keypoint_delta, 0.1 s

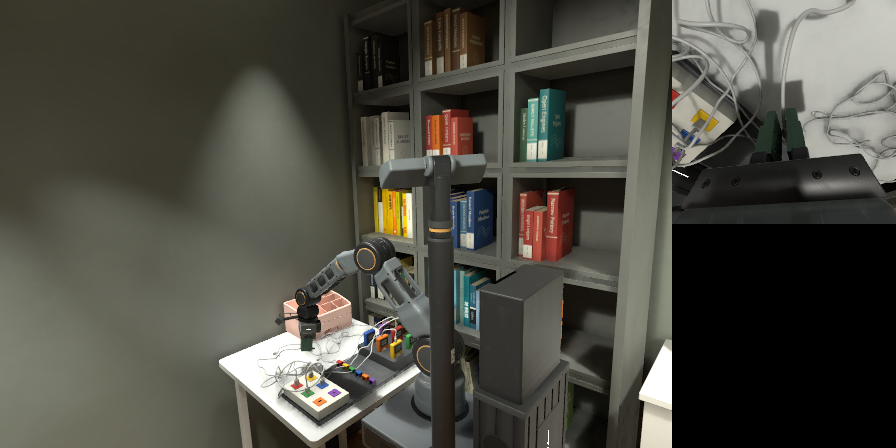R -149 671 1267, -11 99 -1, -18 -1 98, 10. Base. Camera 762, -1 18 98, 100 6 0

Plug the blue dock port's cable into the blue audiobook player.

R557495516473498526493498506 B500500500
